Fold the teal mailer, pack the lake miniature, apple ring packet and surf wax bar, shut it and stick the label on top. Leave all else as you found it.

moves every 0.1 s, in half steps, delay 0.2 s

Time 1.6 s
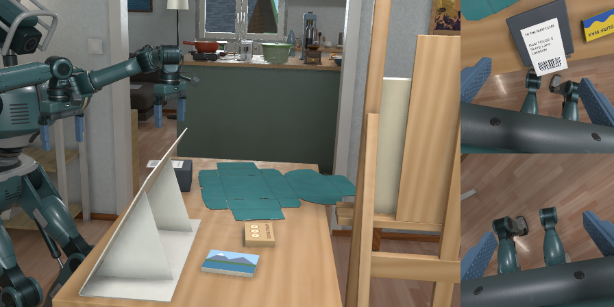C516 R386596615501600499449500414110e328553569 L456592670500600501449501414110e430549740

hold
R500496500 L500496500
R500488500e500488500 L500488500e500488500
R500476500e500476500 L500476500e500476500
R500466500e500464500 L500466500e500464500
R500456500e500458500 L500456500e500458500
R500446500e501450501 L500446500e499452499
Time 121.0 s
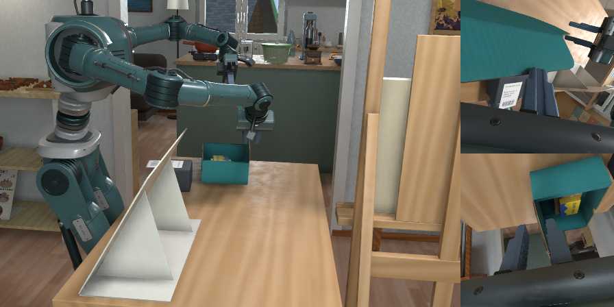C516 R522600654494577564400498494024e464549576 L503578702510576436510435424000e447525791

L507558498501492499500e510516493
L520550499
L527544501
L520530499500498500500
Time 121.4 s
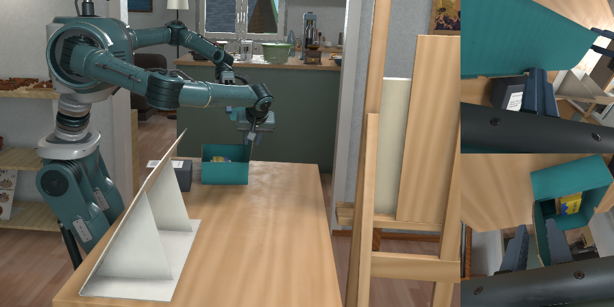C516 R522600654494577564400498494024e464549576 L503591702513576437515436425000e449529790

hold
hold
L494498503
L462492517
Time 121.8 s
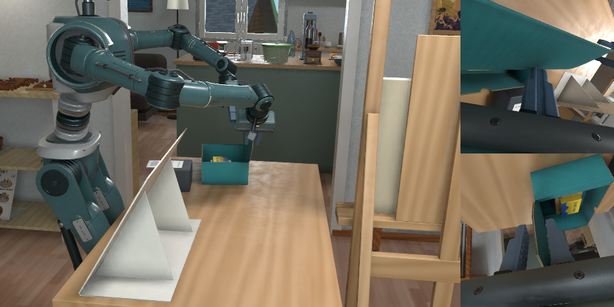C516 R522600654494577564400498494024e464549576 L506596702513576437515435425000e450531788

L430486533501502499500
L432486543501508493500
L457492542501518487500
L484498537502526480500
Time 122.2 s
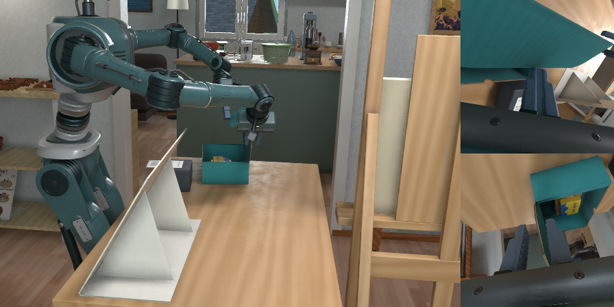C516 R522600654494577564400498494024e464549576 L497594706513576437514436425000e441529796

L500502535502530477500
L505504538502530474500
L505504541502530474500e479510510
L507504539502530474500e481506512
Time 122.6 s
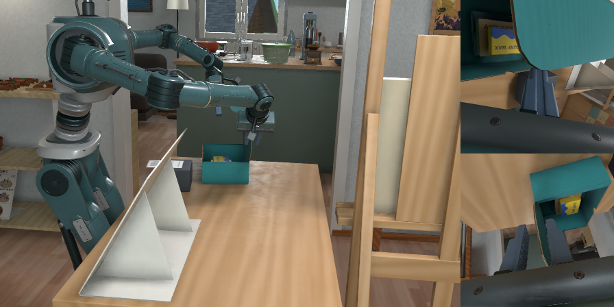C516 R522600654494577564400498494024e464549576 L494593714513575435490436424000e434533800

L505502538502532474500
L505504538502530474500
L505504538501530473500
L507502539501530473500
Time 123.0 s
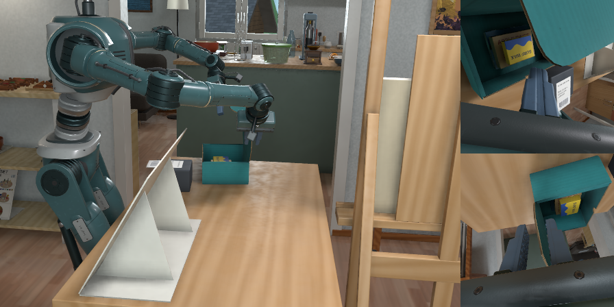C516 R522600654494577564400498494024e464549576 L495594721512574434466441427000e431534802

L505502538502532474500
L505502538503532473500
L507504537503530473500
L507504539502530474500
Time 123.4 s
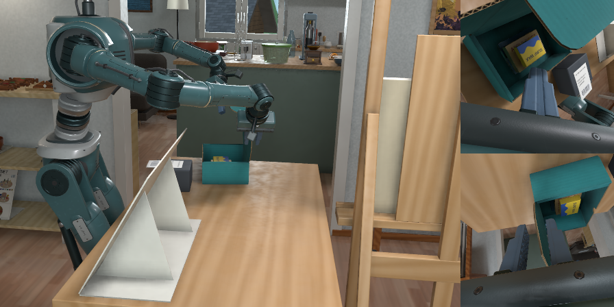C516 R522600654494577564400498494024e464549576 L496594730511572432438451439000e427536804

L505504538502530474500
L505504538502532474500
L505502538502532474500
L505502538502530474500
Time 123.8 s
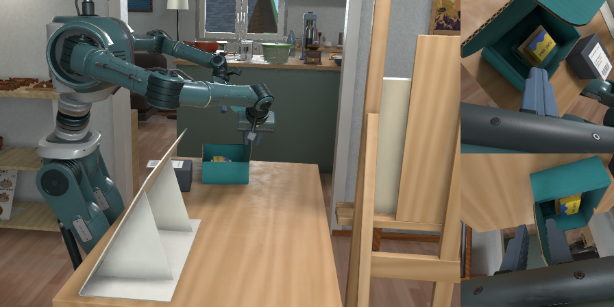C516 R522600654494577564400498494024e464549576 L498595738509571431418466454000e425538804

L505504538502530474500
L505504538502530474500e500500500
L510504537502530474516e508498497
L518506533501528476500
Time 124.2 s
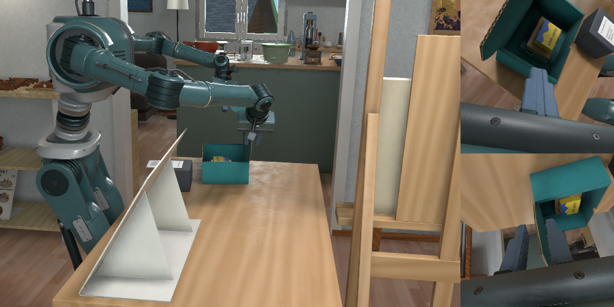C516 R522600654494577564400498494024e464549576 L499596746506571430405483474000e425539804

L532508525501524482500
L557514513501514487500
L582518501501506496500
L597522493
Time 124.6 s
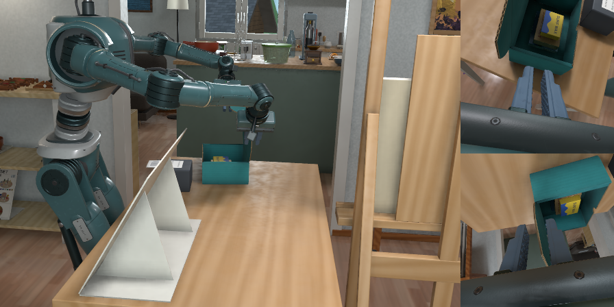C516 R522600654494577564400498494024e464549576 L504597753504571429400498492016e431541801

L596522492
L562516495501500501500e565510446
L525506496
L504498501
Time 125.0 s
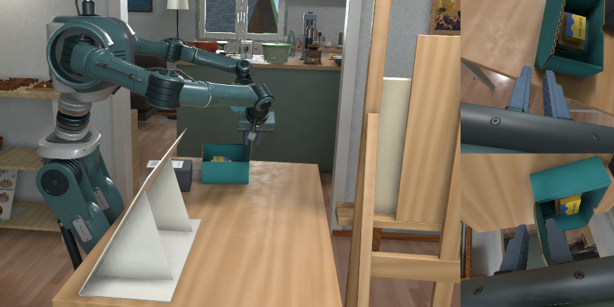C516 R522600654494577564400498494024e464549576 L520601752503571429400498494016e446545791

hold
Re503488500
Re506474500
Re506464500
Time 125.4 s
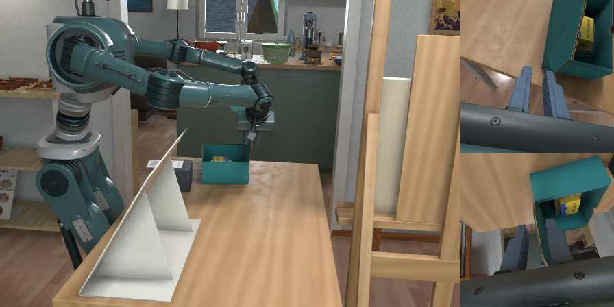C516 R522600655494577564400498494024e464549576 L524602752503571430400498494016e449544788

Re510456504
Re509448505
Re509450508
Re510454512
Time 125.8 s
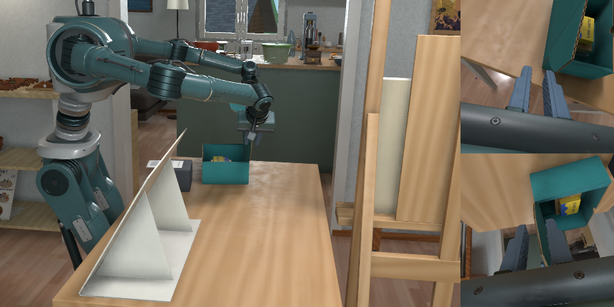C516 R522600654494577564400498494024e466539577 L524602752503571430400498494016e449544788

Re509458514 Le500496500
Re510458518
Re510460521
Re508458521
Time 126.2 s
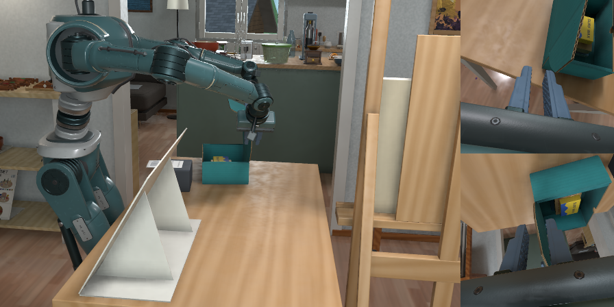C516 R522600654494577564400498494024e468530580 L524602752503571430400498494016e449544788

Re508460524
R501500499
hold
hold
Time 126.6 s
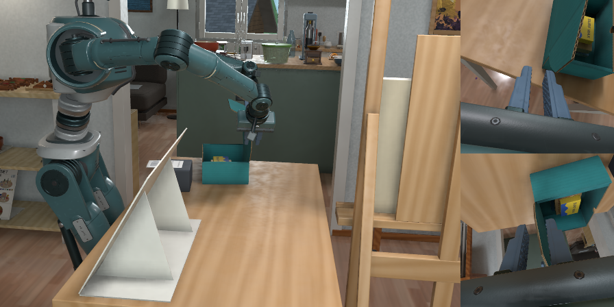C516 R522600655494577564400498493024e469523584 L524602752503571430400498494016e449544788

hold
R497500538
R496500576e518510536
R496500601e524506556
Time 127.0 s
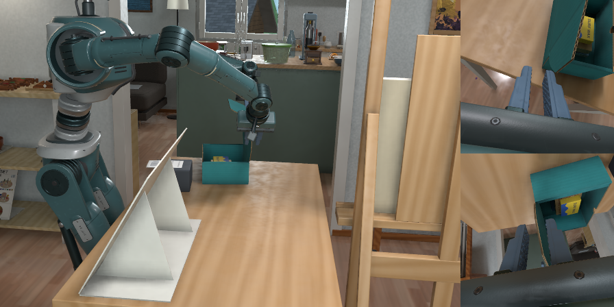C516 R522600657494577564400498494024e470523585 L524602751503571430400498494016e449544788

R496502598500502500500
R496500595
R495500589
R497498558
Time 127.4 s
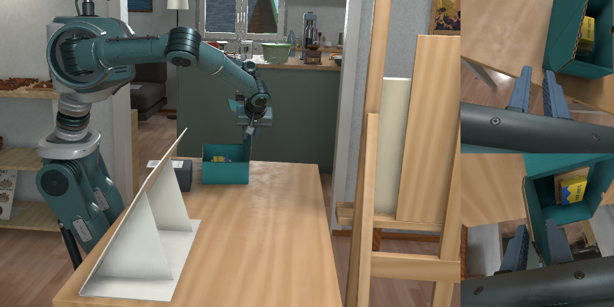C516 R521600677494577564400498494024e475524597 L524602752503571430400498494016e449544788

R499500521
hold
R501500499500500500476
hold
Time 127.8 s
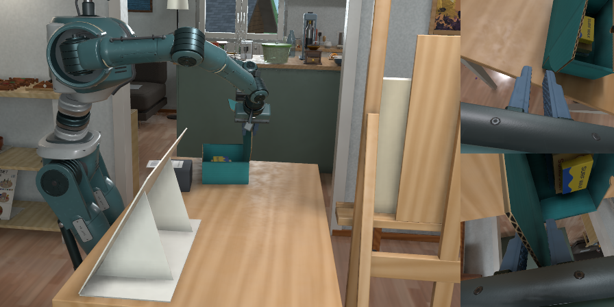C516 R521600684495577564400498494024e476525602 L524602751503571430400498494016e449544788

R500500500
hold
hold
hold
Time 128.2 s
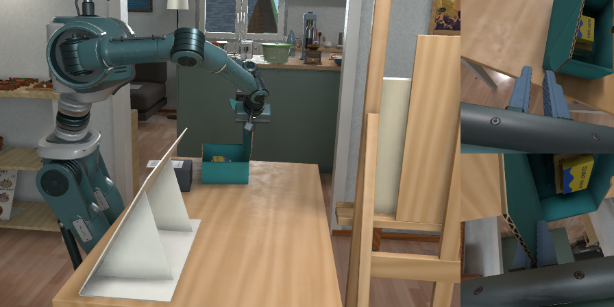C516 R521600684495577564400498494003e476525602 L524602752503571430400498494016e449544788

L498500496
L498500476
L496500460500502500506
L488500469
L478500488500500500512
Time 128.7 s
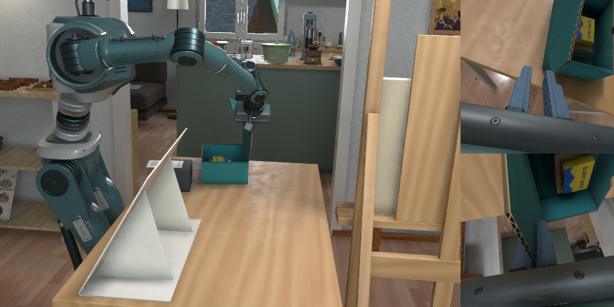C516 R521600684495577564400498494003e476524602 L523602750503571430400498494016e449544788

L474500498
L474500495500500500512
L479500491
L480498489499502501513
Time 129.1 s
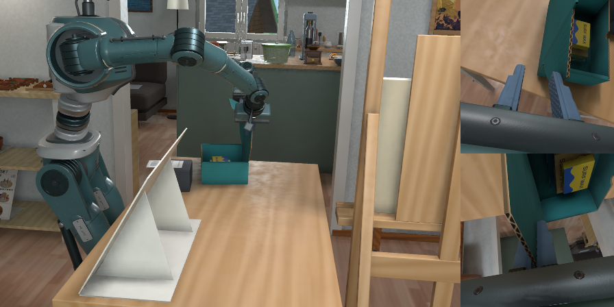C516 R520600684494577564400498493003e476525602 L519602745503571430400498494036e445543792

L481500482
L480500478500500500513
L481500468500500500500
L486500462500500500508
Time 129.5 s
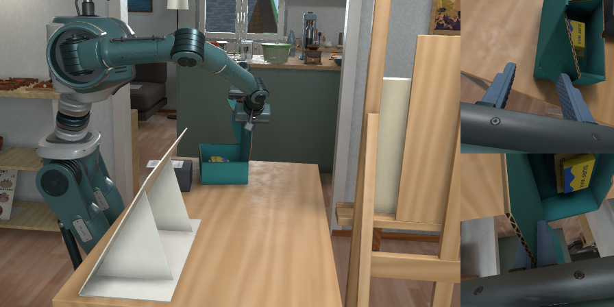C516 R520600684493577564400497492003e476525602 L516602743502571429400498494053e443543794

L493500455
L499500452500500500489
L499500452
L500500456499500501482
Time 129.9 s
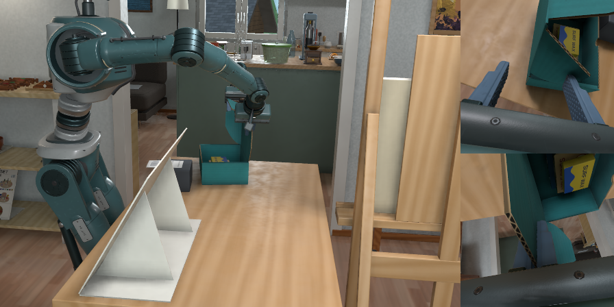C516 R520600684493577564400498493003e476525602 L513602735503571430400498494070e442543794

L502498460e512496490
L506498464500500500487e512494490
L506500473e512498490
L505502483500500500486e511500491
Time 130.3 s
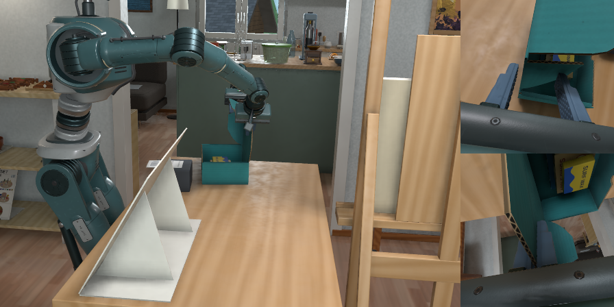C516 R521600684495577564400498494003e476525602 L513601726502571429400497494044e445543792

L507500490
L505500489499500499490
L508500491499500499490
R501500501500502500513 L510500495500502500490
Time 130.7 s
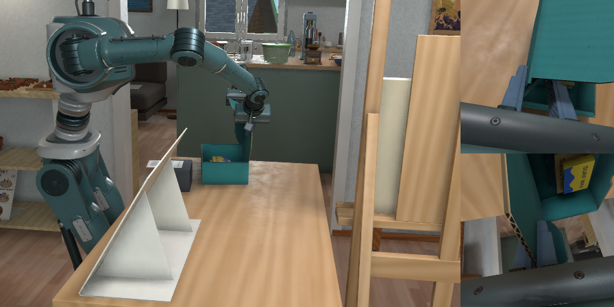C516 R521600684494577564400498494003e476525602 L514602723502571430400498494026e446543791

L510500498500500500492
R501500496 L507500501500500500495
R500500465 L506500503
R505500431
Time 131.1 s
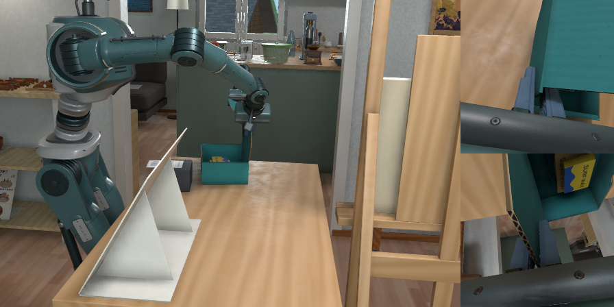C516 R521600684494577564400498494016e476524602 L516602722503571429400498494007e448543789

R506500412
R505500411e480496443
R505500414
R512500420
